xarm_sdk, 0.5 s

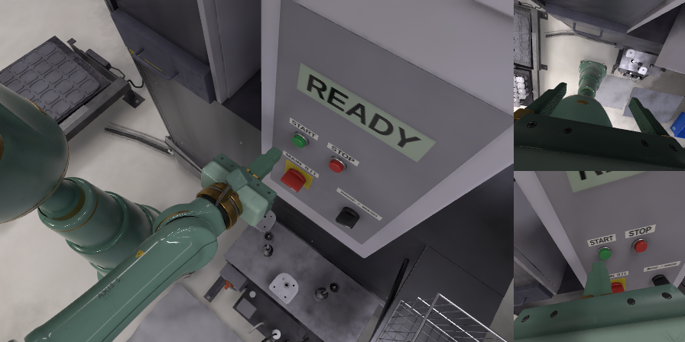R 327 -538 1422, 96 0 -29, 0 -100 0, 0. L 346 -43 1578, 0 0 -100, 0 -100 0, 110. Camera 109 -685 1929, 32 27 -91, 63 -78 -1
right.set_servo_cartesian([326.5, -538.1, 1421.7, -179.6, -72.9, -0.2])
right.set_gripper_position(0)
left.set_servo_cartesian([346.2, -43.4, 1578.4, 179.9, 0.0, 0.1])
left.set_gripper_position(850)

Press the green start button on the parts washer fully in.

right.set_servo_cartesian([331.0, -542.8, 1419.7, -179.8, -74.4, -0.3])
right.set_gripper_position(3)
left.set_servo_cartesian([346.2, -42.7, 1578.9, 179.9, 0.0, 0.1])
